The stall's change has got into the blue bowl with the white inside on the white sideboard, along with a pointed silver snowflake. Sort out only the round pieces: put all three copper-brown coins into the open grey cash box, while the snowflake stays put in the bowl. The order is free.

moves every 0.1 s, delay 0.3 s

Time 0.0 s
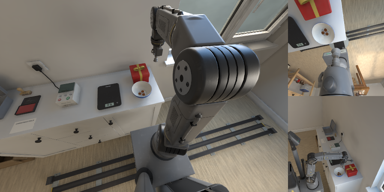C556 R515585369500600500597500524040e527531282 E486556

hold
E510497
E534491
E562484
E579479
E575480
E550487
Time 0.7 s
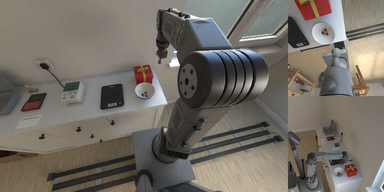C554 R531586365500600500599500513040e533532278 E493554

hold
hold
hold
hold
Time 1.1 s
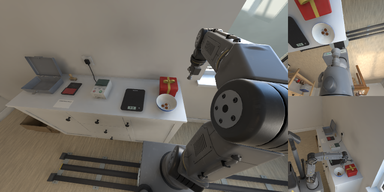C550 R564587352500600500599500487040e544533267 E507550

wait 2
R495508500
R489518500
R482529500
R476537499
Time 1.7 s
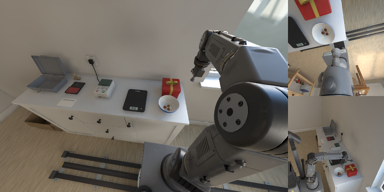C550 R565588351500600500599500486040e544533266 E508550

R473542499
R473544499
R473546500
R475546500
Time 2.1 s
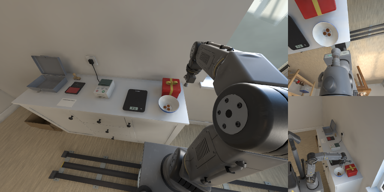C550 R556602351500600500599500486040e543533267 E508550

R481545500
R487543499
R493534500
R498522500
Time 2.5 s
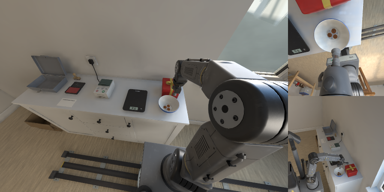C550 R545622351500600500599500486040e544534273 E508550

R500511500
hold
hold
hold
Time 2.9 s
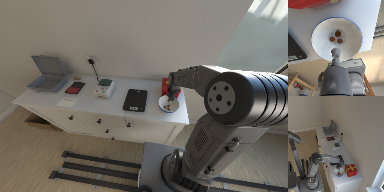C550 R542635351500600500599500486040e546536279 E508550

hold
R503509495
R505519491
R506527491
R505532493
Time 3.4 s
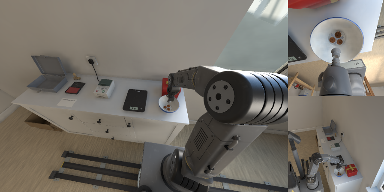C550 R543636350500600500599500486040e546536279 E508550

R503529496
R500522498
R500516499
R500512500
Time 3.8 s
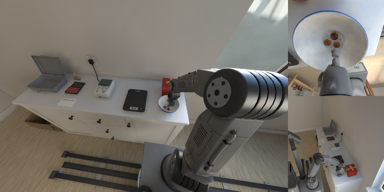C550 R545648347500600500599500486040e548538285 E508550

R500507500
hold
hold
R500500500500500500460
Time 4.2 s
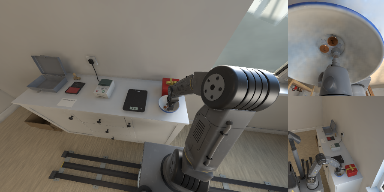C550 R545655347500600500599500486040e549540289 E508550

hold
hold
hold
hold
hold
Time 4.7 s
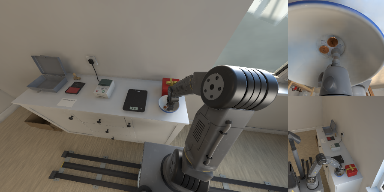C550 R545655347500600500599500486040e549540289 E508550

hold
hold
R500490500
R499478501
R497464501
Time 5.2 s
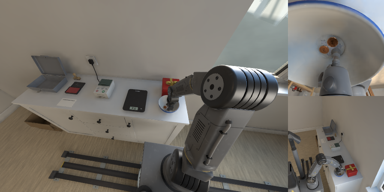C550 R545655347500600500599500486000e549540289 E508550

R493456502
R482455505
R470460509
R459472512
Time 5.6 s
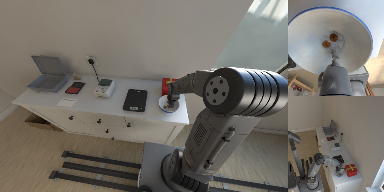C550 R544643347500600500599500486000e546536279 E508550

R452484514501500501500
R448494515502500502500
R447499515
R447501515501500501500
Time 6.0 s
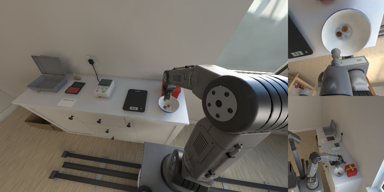C550 R529628351500600500599500486000e542535277 E508550

R447501515501500501500
R447500515502500502500e491511526
R448500515
R448500515
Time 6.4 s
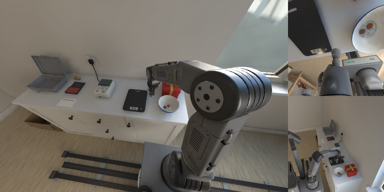C550 R506627358498600502599502486000e538539287 E508550

R447500515501500501500
R447500515502500502500
R448500515
R448500515501500501500
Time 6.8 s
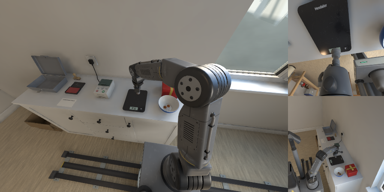C550 R482627364497600503599503486000e531546299 E508550

R447501515502500501500
R447500515
R448500515501500502500
R450500514501500502500
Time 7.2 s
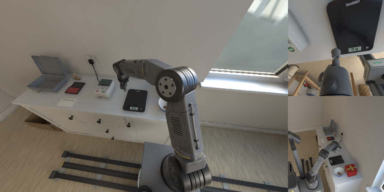C550 R459627371495600505599505486000e518556309 E508550

R454500513502500501500
R464500511
R477499508501500501500
R489499504
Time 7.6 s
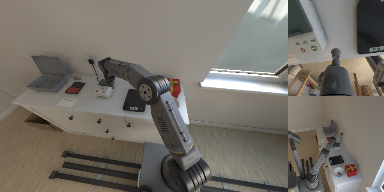C550 R436627377494600506599507486000e501573315 E508550

hold
hold
hold
B500502500
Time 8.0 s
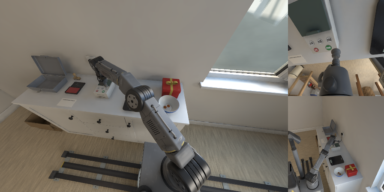C550 R428627380493599507599508486000e494582316 E508550

B500507500
B500515500
R499500500 B500524500
B500531500
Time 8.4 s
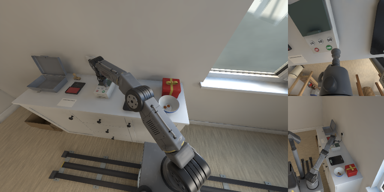C550 R428627380493599508599508486000e494582316 E508550

B499538500
B499545499
B500551499
B500556500
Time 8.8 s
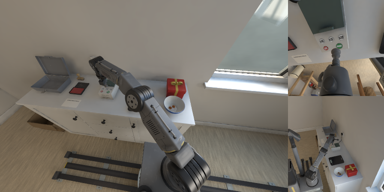C550 R428627380493599507599508486000e494582316 E508550

B500560500
B499564499
B499566499
B500568500
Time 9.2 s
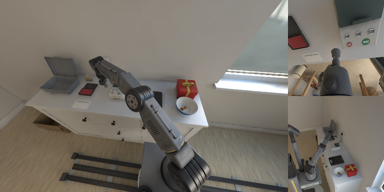C550 R428627380493599508599508487000e494582316 E508550

B499569500
B499570499
B500569499
B499567499
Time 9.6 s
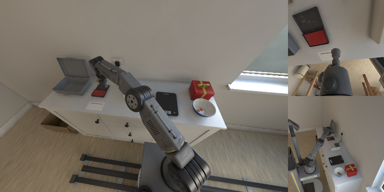C550 R428627380493599507599508486000e494582316 E508550

B499565500
B500561500
B499557500
B499551499
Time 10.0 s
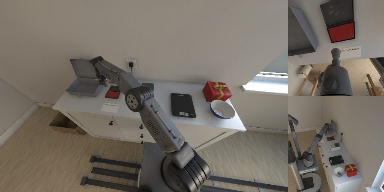C550 R428627380493599508599508487000e494582316 E508550

B500546499
B499539500
B499532500
B500525500
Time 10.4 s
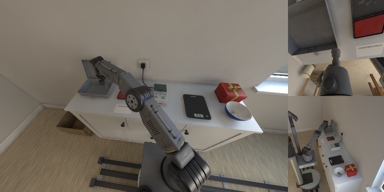C550 R428627380493599507599508486000e494582315 E508550

B500518500
B500510500
hold
hold
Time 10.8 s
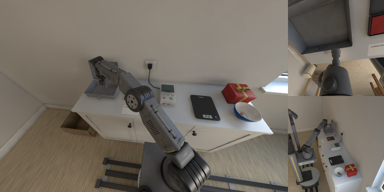C550 R428627380493599508599508486000e494582316 E508550

hold
hold
hold
hold
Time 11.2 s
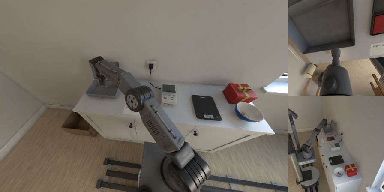C550 R428627380493599508599508486000e494582316 E508550

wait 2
R503509503499500499500
R506519506
R508529508498500498500
R509536508497500497500
R505541506
R502540502498500499500
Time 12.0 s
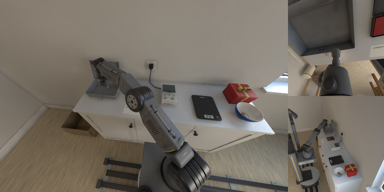C550 R429633382494600506599506486000e494586318 E508550

R500532499498500499500
R499523500499500499500
R500515500
R500512500
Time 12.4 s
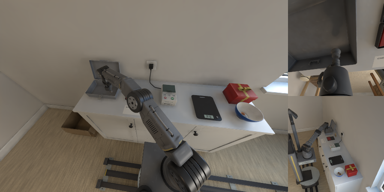C550 R431650384497600502599503486000e493594320 E508550

R500506500
hold
hold
R500502500500500500530
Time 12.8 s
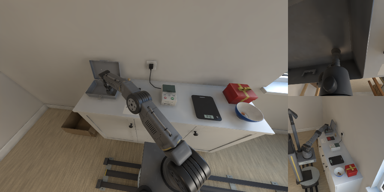C550 R431656384498600502599502486000e493596321 E508550

hold
R500501500
hold
hold
